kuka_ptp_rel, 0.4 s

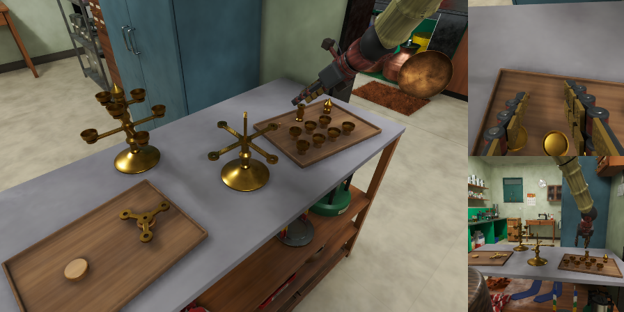R joints 43 47 14 78 74 28 74, 724 -467 927, 66 0 -75, -1 -100 -1, 46. Torso joints 261. Camera 260 232 1348, 59 -51 -63, -67 -74 -2

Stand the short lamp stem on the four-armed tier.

PTP_REL {A1 2.10, A2 6.82, A3 -2.36, A4 -7.42, A5 -2.82, A6 2.74, A7 1.87}
